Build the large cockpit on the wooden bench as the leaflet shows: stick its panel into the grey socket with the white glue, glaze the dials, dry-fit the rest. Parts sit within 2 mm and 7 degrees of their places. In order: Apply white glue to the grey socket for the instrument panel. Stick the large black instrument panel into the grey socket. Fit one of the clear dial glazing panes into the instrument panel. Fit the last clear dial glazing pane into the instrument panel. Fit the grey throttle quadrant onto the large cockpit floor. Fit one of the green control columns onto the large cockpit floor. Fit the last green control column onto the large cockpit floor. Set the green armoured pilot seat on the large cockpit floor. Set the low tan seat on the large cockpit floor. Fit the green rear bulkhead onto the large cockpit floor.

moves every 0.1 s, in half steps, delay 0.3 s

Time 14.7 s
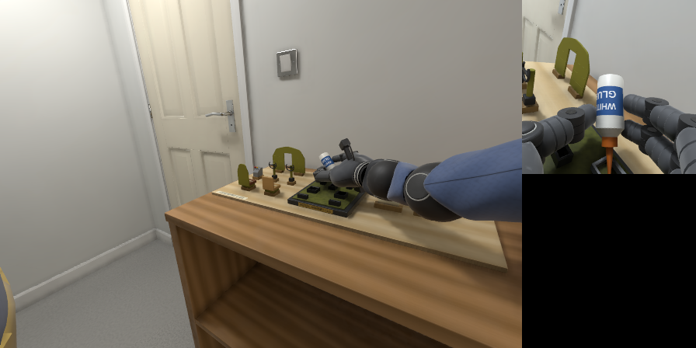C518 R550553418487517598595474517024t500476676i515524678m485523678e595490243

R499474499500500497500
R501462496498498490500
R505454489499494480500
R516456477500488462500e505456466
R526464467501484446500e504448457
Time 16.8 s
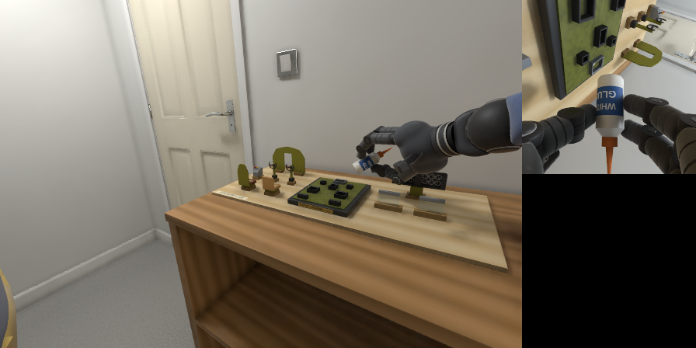C518 R569543393471540587449417522024t500476676i515524678m485523678e594465218

R523502470512464446500
R526500467512464446500
R527502465512462446500
R529506464512462449500
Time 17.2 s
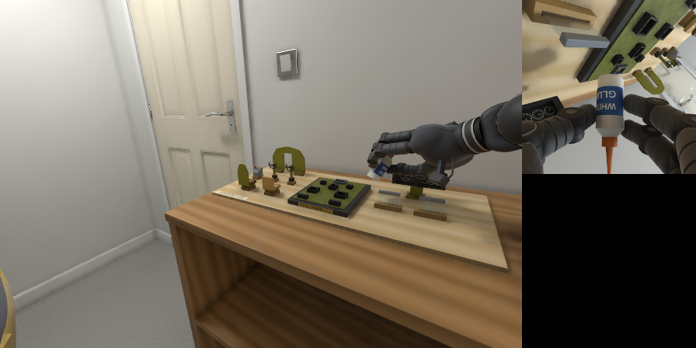C518 R574544387467546583417444498024t500476676i515524678m485523678e593461215

R530512462513464454500
R529520464511468461500e497512489
R520526472508478474500
R512530481504490487500
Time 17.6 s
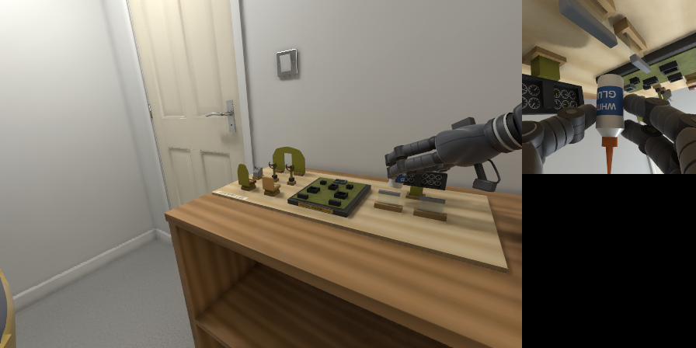C518 R582546378463552577407484466024t500476676i515524678m485523678e592459211

R503518491
R498504496499500499500
hold
R497496500
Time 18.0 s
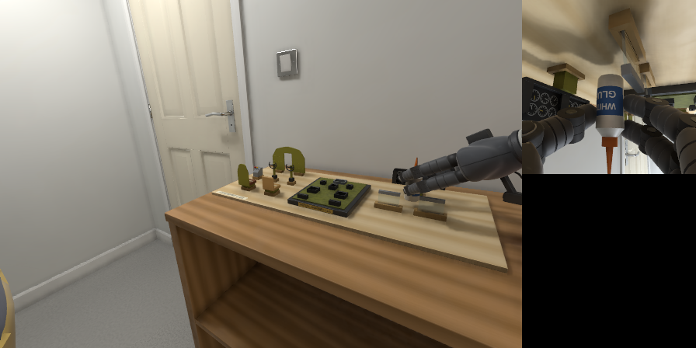C518 R585552374462554575410497456024t500476676i515524678m485523678e592461210

R497500500
R499504501
R497510503
R496512502
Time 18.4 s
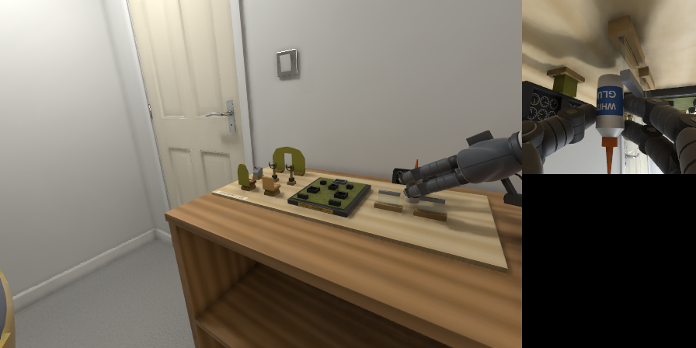C518 R585552374462554575410497456024t500476676i515524678m485523678e592461210

R497510500
R497506500
R497504500
hold
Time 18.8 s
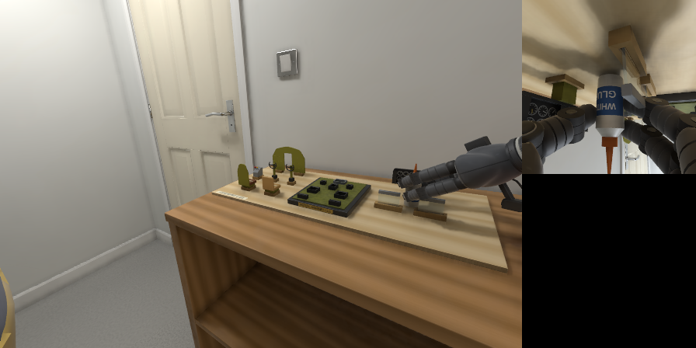C518 R585555374462554575410497456024t500476676i515524678m485523678e592461211

hold
Rt500504499i500495498
Rt500501500i500498500m500499500
Rt500499500i500501500m500501500
Rt500498500i500502500m500502500
Rt500497500i500504500m500504500
R497498500t500496500i500505500m500505500
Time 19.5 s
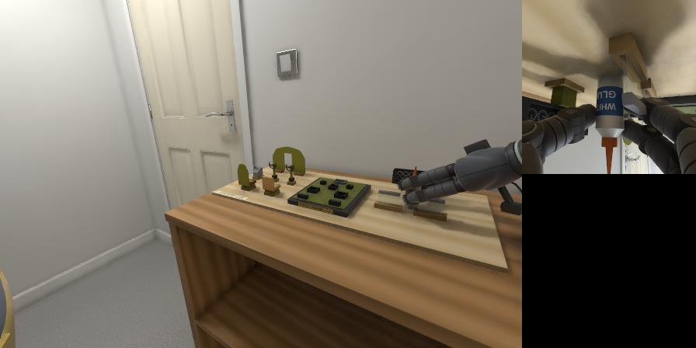C518 R585556374462554575410497456027t500475677i515525678m485524678e592462211

Rt500496500i500503500
Rm500502500
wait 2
R501480493
R504464487
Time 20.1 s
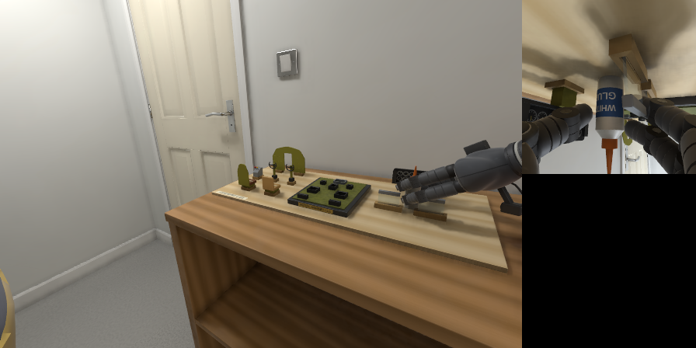C518 R585556374462554575410497456036t500470677i515529678m485529678e592462211

R505454486497498497500
R507450487494498495500
R510440493482492484500
R510432498471486470500e508464538
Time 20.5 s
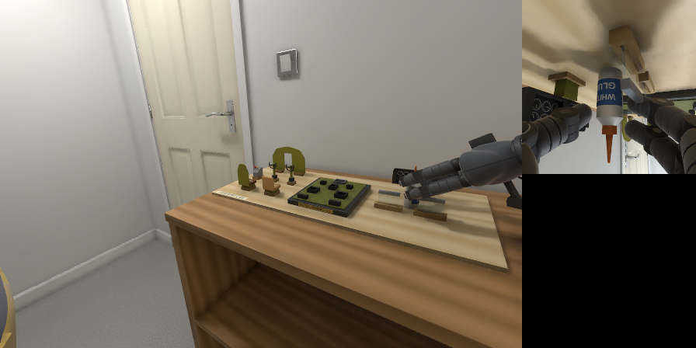C518 R586552373462554575410497456036t500470677i515529678m485529678e592461209

R510434512461482463500
R509450525458480463500
R511458538458478463500
R511474541459478467500
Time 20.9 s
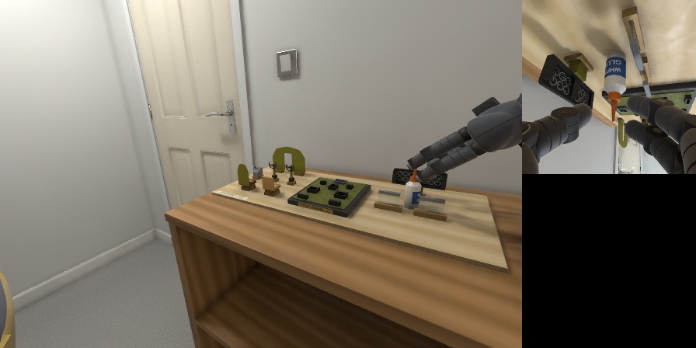C518 R589539371468573560414504449036t500470677i515529678m485529678e593453214

R508484541459480470500
R506492541462480473500
R504500542464480474500e479430663
R504512542464482477500
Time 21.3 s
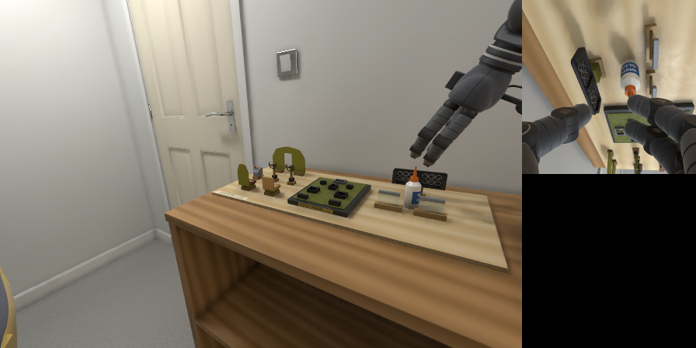C518 R592535377478590537423507437036t500470677i515529678m485529678e595441235

R504516542465482479500
R502528532471484481500
R501538523478488485500
R500530508487494491500
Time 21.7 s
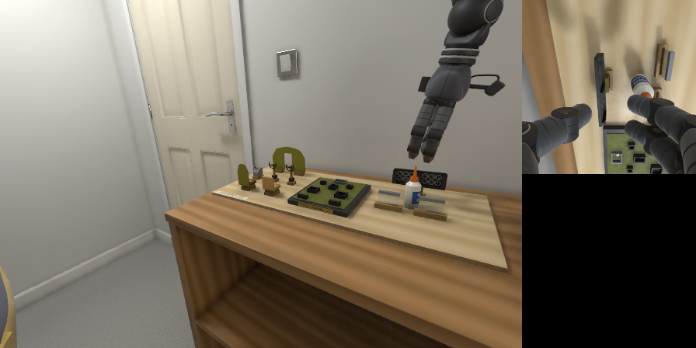C518 R594536385490599510433501426036t500470677i515529678m485529678e591426267

hold
hold
R496496499
hold
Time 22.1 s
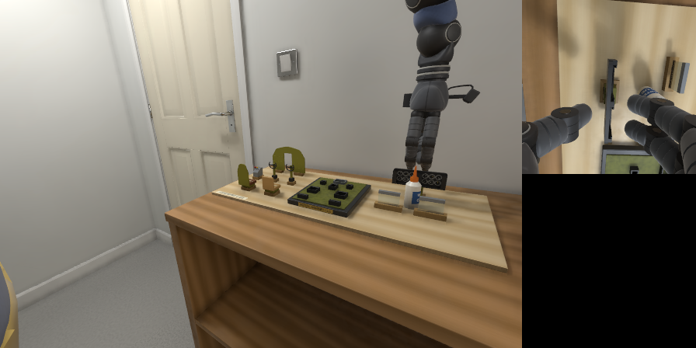C518 R595543389497600496439495421036t500470677i515529678m485529678e586424288

hold
R499512499t500501500i500499500m500499500
R500524497500498500500t500504499i500497499m500497499
R500532497t500504500i500496500m500497500
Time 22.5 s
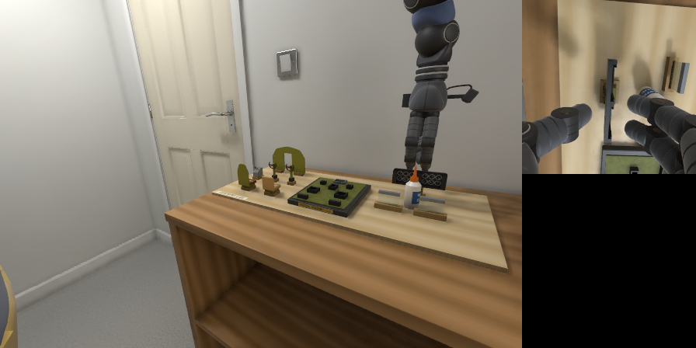C518 R595542389498600496439496421036t500470677i515529678m485529678e586424289

R499528499t500502500i500498500m500498500
R496524499t500505498i500496499m500496499
R496516499t500501500i500499500m500499500e500510508
R496508499t500503499i500498499m500498499
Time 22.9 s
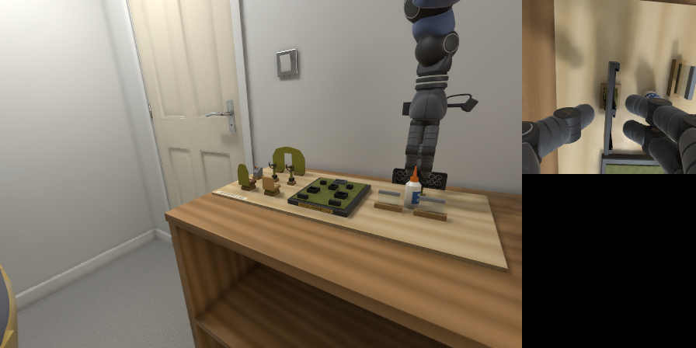C518 R596549388497600496439495421030t500473677i515526678m485526678e586427289

Rt500499500i500500501m500500501
Rt500499501
Rt500498501
Rt500502501i500496500m500496500
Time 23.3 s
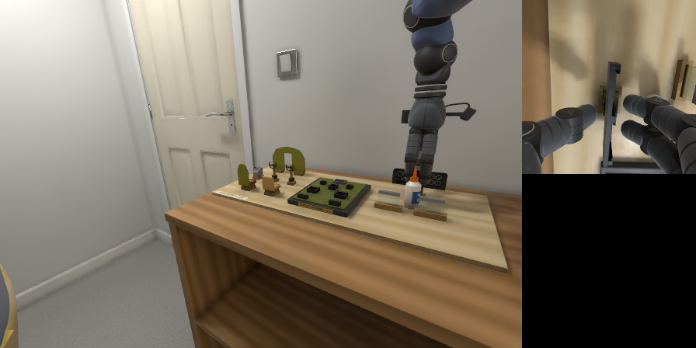C518 R595552388498600496439495421026t500476676i515524677m485524677e587428290

Rt500505500i500494500m500495500
Rm500495500
Rt500505500i500495500m500495500
Rt500505500i500494500m500495500
Rt500505500i500494500m500495500
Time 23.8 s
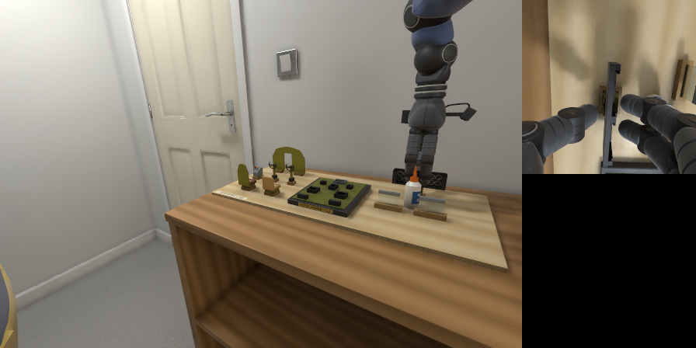C518 R595552388498600496439496421019t500478676i515520678m485520678e587428290

Rt500505500i500494500m500495500
Rt500505500i500494500m500495500
Rt500505500i500494500m500494500
Rt500499500i500499499m500494500
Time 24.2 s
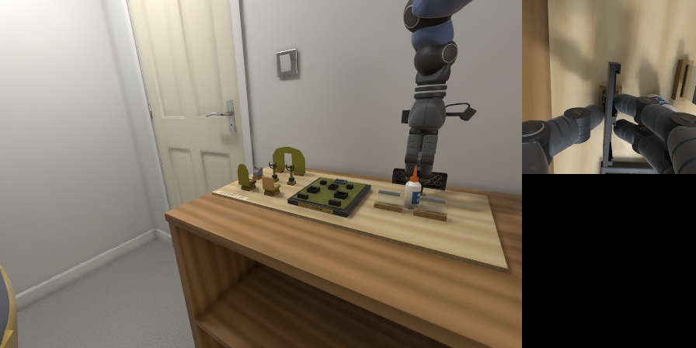C518 R595552388498600496439496421007t500484677i515513678m485515678e587428290

Rt500502499i500497498m500499499
Rt500506498i500494498m500497498
Rt500511495i500492497m500495497
Rt500510496
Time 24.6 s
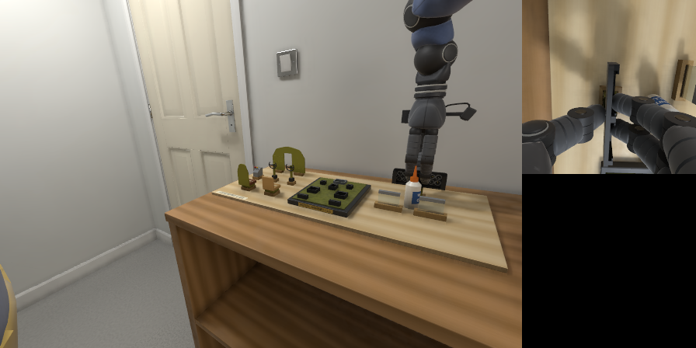C518 R595552388498600496439496421003t500485677i515511678m485510679e587428290

R497494500
R497486500t500508497m500494498
R497476500
R493464502
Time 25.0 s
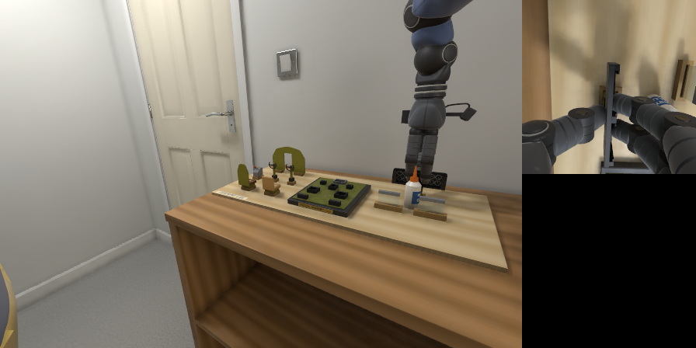C518 R595552388498600496439496421001t500487676i515510678m485511678e587428290

R483458506
R456458524
R429464541
R411472551e476488555
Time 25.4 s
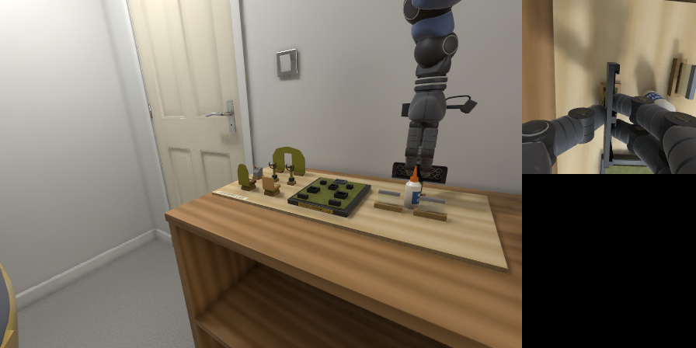C518 R595547389498600497439496421001t500487677i515510678m485511678e586426289

R404482553499502501500e474490560
R401486553
R404490553
R411494548500500500500
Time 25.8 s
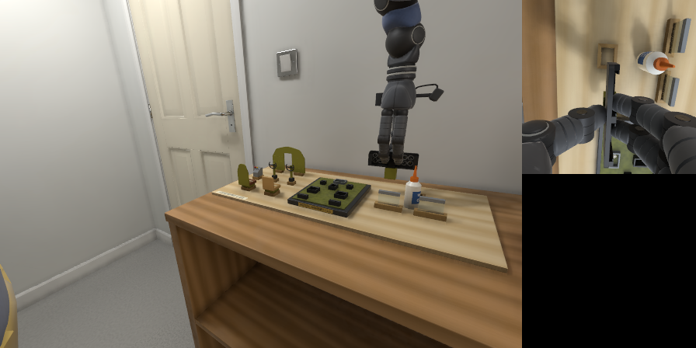C518 R577540399498600496439496421001t500487677i515510678m485511678e581421299

R422504542
R443516532
R464526518e490516529
R482516508t500509496m500494497
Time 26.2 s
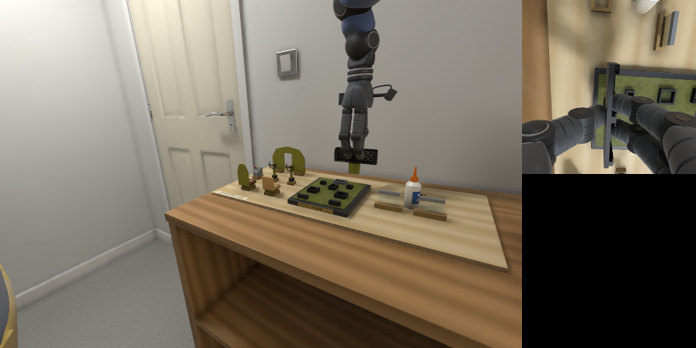C518 R561539409498600496438495421001t500487677i515510678m485511678e577421308

R493504502
hold
hold
R500496500499502499500t500508497
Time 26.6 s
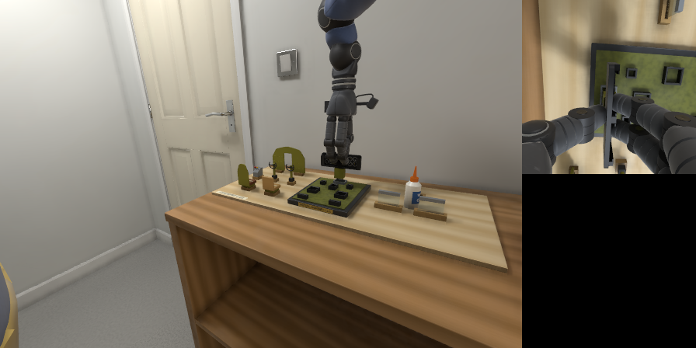C518 R555544413498600496439495421001t500487676i515510678m485510678e574423314

R501498499497504500500
R501500499497504500500
R500502497
R497504500
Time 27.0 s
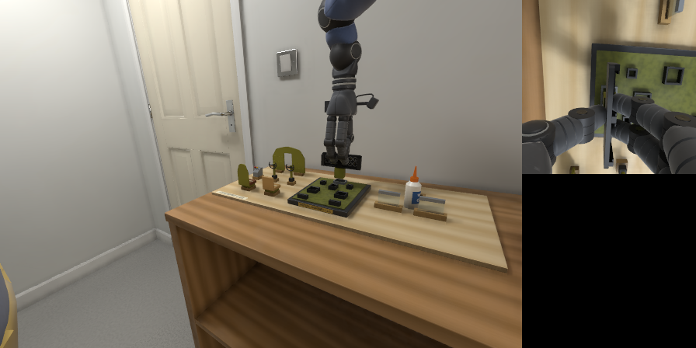C518 R555544413498600495438495422001t500487676i515510678m485511678e574423315

R497506500
R497508500
R496510499
R496510499
